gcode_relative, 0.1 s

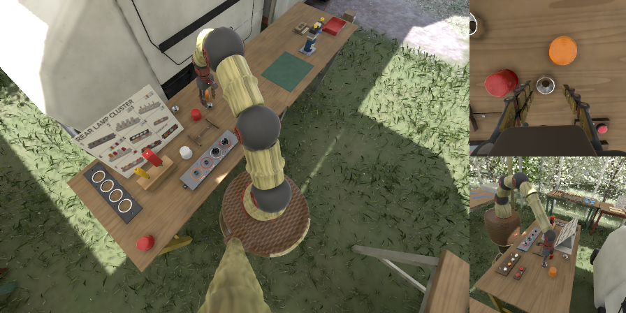R 711 -164 63, 0 0 -100, 23 -97 0, 68. Base. Camera 27 154 895, 31 -24 -92, -60 -80 0

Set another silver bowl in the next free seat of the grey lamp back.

G91 G1 X-0.3 Y0.9 Z-8.3
